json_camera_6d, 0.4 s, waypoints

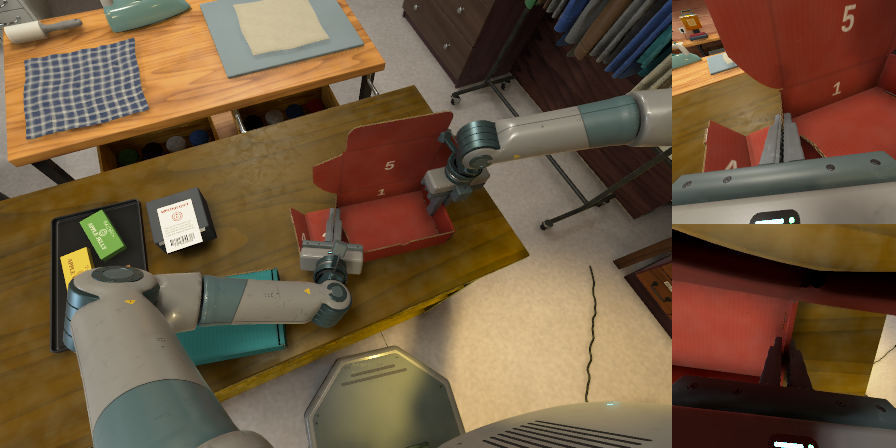R 250 -38 861, -5 42 91, 96 -22 15, 8. L -3 -22 831, 4 -66 75, 100 8 1, 2. Base. Camera 781, 5 -42 -91
{"right": {"position": [0.250, -0.038, 0.861], "rotation": [-0.263, -0.882, 0.391, 0.964, -0.221, 0.150], "gripper": 0.008}, "left": {"position": [-0.003, -0.022, 0.831], "rotation": [0.067, -0.747, -0.661, 0.997, 0.078, 0.013], "gripper": 0.002}, "base": [0.000, 0.000, 0.000]}

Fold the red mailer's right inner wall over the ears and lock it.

{"right": {"position": [0.249, -0.028, 0.879], "rotation": [-0.275, -0.880, 0.388, 0.960, -0.229, 0.160], "gripper": 0.007}, "left": {"position": [-0.004, -0.023, 0.831], "rotation": [0.069, -0.746, -0.663, 0.997, 0.076, 0.019], "gripper": 0.000}, "base": [0.000, 0.000, 0.000]}
